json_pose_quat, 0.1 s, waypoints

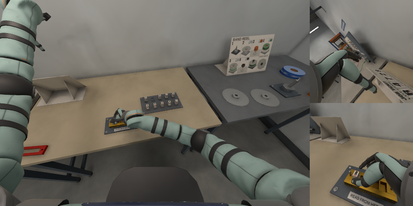R 411 232 915, -14 67 -73, 98 18 -2, 21, tips 13 15 104, 13 61 105, 6 36 55. L 614 581 1230, 19 29 -94, -6 -95 -31, 81, tips 13 10 103, 18 -89 104, 3 -89 105. Base. Head 0 47. Camera 108 3 1428, 64 0 -77, 0 -100 0
{"right": {"position": [0.411, 0.232, 0.915], "rotation": [0.287, -0.597, -0.713, -0.229], "gripper": 0.021, "thumb": [0.013, 0.015, 0.104], "index": [0.013, 0.061, 0.105], "middle": [0.006, 0.036, 0.055]}, "left": {"position": [0.614, 0.581, 1.230], "rotation": [0.151, -0.984, 0.042, -0.089], "gripper": 0.081, "thumb": [0.013, 0.010, 0.103], "index": [0.018, -0.089, 0.104], "middle": [0.003, -0.089, 0.105]}, "base": [0.000, 0.000, 0.000], "head": [0.002, 0.812]}

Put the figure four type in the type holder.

{"right": {"position": [0.418, 0.211, 0.936], "rotation": [0.284, -0.596, -0.714, -0.233], "gripper": 0.026, "thumb": [0.013, 0.012, 0.104], "index": [0.013, 0.066, 0.105], "middle": [0.006, 0.036, 0.060]}, "left": {"position": [0.615, 0.580, 1.231], "rotation": [0.152, -0.983, 0.042, -0.089]}, "base": [0.001, 0.000, 0.000], "head": [0.013, 0.802]}
